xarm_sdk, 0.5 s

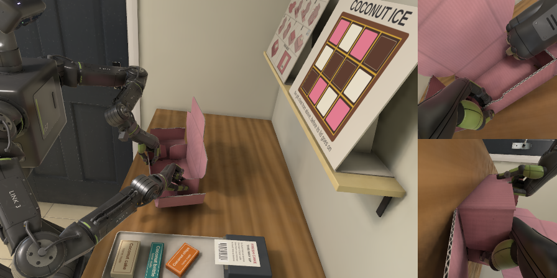R 524 -79 44, 80 21 -56, -19 98 10, 0, tips 13 35 125, 22 49 123, 6 47 122, -10 43 56, -22 42 51. L 397 50 52, -1 0 -100, -99 -13 1, 0, tips 15 -42 123, 24 -54 124, 7 -55 125, -10 -40 59, -21 -39 54. Base. Camera 446 -849 706, 16 84 -51, 99 -13 10
right.set_servo_cartesian([523.9, -78.6, 44.4, 170.2, 55.3, -176.9])
right.set_gripper_position(0)
right.move_thumb(12.6, 34.8, 125.3)
right.move_index(21.7, 48.5, 122.6)
right.move_middle(5.9, 47.2, 121.8)
right.move_ring(-10.0, 43.2, 56.1)
right.move_little(-22.0, 41.5, 50.7)
left.set_servo_cartesian([396.8, 50.1, 51.9, 179.7, 0.3, -82.7])
left.set_gripper_position(0)
left.move_thumb(15.2, -42.0, 123.5)
left.move_index(23.6, -54.2, 124.4)
left.move_middle(7.5, -54.6, 124.5)
left.move_ring(-9.9, -39.8, 59.2)
left.move_little(-21.0, -39.3, 53.6)
base.move(0.0, 0.0, 0.0)

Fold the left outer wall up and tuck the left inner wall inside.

right.set_servo_cartesian([520.6, -53.1, 40.2, 170.2, 55.2, -182.5])
right.set_gripper_position(4)
right.move_thumb(20.6, 67.8, 110.3)
right.move_index(21.1, 44.7, 120.8)
right.move_middle(3.7, 29.8, 109.8)
right.move_ring(-10.1, 43.5, 56.0)
right.move_little(-21.4, 41.7, 51.4)
left.set_servo_cartesian([408.7, 86.6, 49.9, 179.2, 0.2, -88.0])
left.move_thumb(18.8, -69.6, 109.2)
left.move_index(21.5, -44.1, 120.4)
left.move_middle(4.8, -42.2, 118.5)
left.move_ring(-10.5, -41.6, 56.7)
left.move_little(-20.8, -40.2, 52.2)
base.move(0.1, -0.1, 0.0)
